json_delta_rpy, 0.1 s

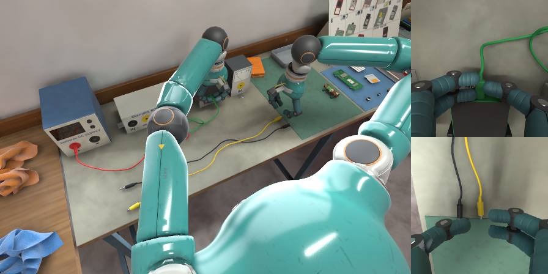R 376 -316 916, 1 1 -100, 100 1 1, 21, tips 0 -19 129, 12 18 130, -12 18 130. L 546 -156 902, -1 -1 -100, 14 99 -1, 4, tips 0 13 130, 12 -7 131, -12 -10 131. Base. Camera 48 191 1531, 49 -31 -82, -53 -85 0

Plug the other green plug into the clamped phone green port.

{"left": {"position": {"x": -3.5, "y": -0.8, "z": 0.1}, "grip": 0.00}}
